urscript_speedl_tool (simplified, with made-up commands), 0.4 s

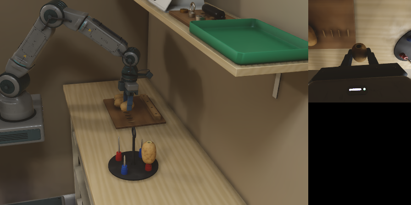R -90 750 1552, -7 100 -1, 36 1 -93, 41. Camera 875, 2 43 90, 100 -4 0

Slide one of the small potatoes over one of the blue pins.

speedl(in_tool([-0.086, 0.194, -0.063, 0.02, 0.66, -0.09]), a=5)
rq_move(175)
